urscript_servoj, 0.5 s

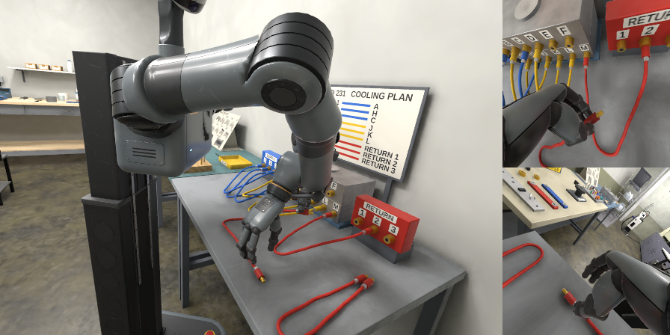R joints 98 48 -117 111 -70 79 23, 335 -138 902, 4 4 -100, -70 -71 -6, 48, tips 17 15 123, 26 79 125, 6 79 124, -13 40 67. L joints 84 56 -89 108 -94 77 -35, 442 47 940, -11 -50 -86, -23 -83 51, 9, tips 17 -35 122, 25 -61 124, 6 -59 124, -13 -42 57. Torso joints 685. Base. Camera 346 -657 1279, -10 95 -30, 99 13 8
servoj([1.7112, 0.8451, -2.0476, 1.9318, -1.2240, 1.3875, 0.3981]) # right
rq_move(129) # right
set_thumb([0.017, 0.015, 0.123]) # right
set_index([0.026, 0.079, 0.125]) # right
set_middle([0.006, 0.079, 0.124]) # right
set_ring([-0.013, 0.040, 0.067]) # right
servoj([1.4684, 0.9688, -1.5613, 1.8835, -1.6400, 1.3365, -0.6106]) # left
rq_move(232) # left
set_thumb([0.017, -0.035, 0.122]) # left
set_index([0.025, -0.061, 0.124]) # left
set_middle([0.006, -0.059, 0.124]) # left
set_ring([-0.013, -0.042, 0.057]) # left
set_torso([0.685])
set_base([0.000, 0.000, 0.0000])

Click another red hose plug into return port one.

servoj([1.6512, 0.7545, -2.0500, 1.8092, -1.1226, 1.4388, 0.4576]) # right
set_index([0.026, 0.078, 0.125]) # right
set_middle([0.006, 0.078, 0.124]) # right
set_ring([-0.013, 0.040, 0.066]) # right
servoj([1.4329, 1.0392, -1.5374, 1.8832, -1.5836, 1.3008, -0.6275]) # left
rq_move(255) # left
set_thumb([0.021, -0.063, 0.109]) # left
set_index([0.024, -0.044, 0.117]) # left
set_middle([0.006, -0.044, 0.116]) # left
set_ring([-0.013, -0.042, 0.056]) # left
set_base([0.000, 0.000, -0.0003])
